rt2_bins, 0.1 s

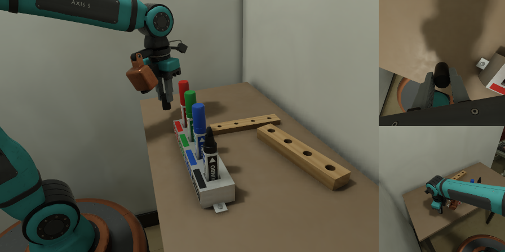R 464 79 79, 0 0 -100, 50 -87 0, 25. Camera 266 -667 402, 29 82 -49, 92 -38 -9

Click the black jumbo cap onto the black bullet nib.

0 127 121 145 128 128 128 255
